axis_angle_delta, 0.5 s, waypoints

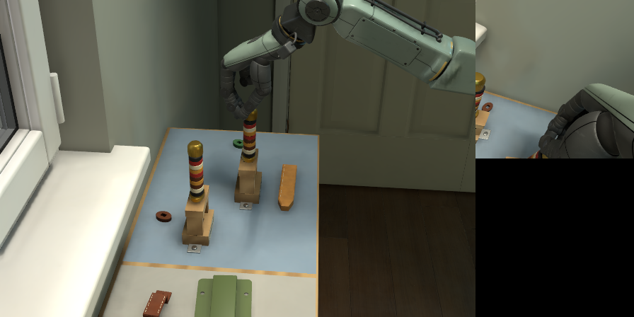R 514 121 186, 0 1 -100, 100 -6 0, 0, tips 34 56 143, 30 69 149, 8 70 149, -13 51 69. Camera 33 1152 813, 37 -76 -54, -90 -44 0

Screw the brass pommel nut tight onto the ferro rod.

position: -0.5 -0.1 0.2; rotation: -0.01 0.02 1.00 19.7; gripper: 3.1; thumb: -1.6 -2.3 0.6; index: 0.1 0.8 0.2; middle: 0.0 0.8 0.1; ring: 0.0 -0.2 1.0
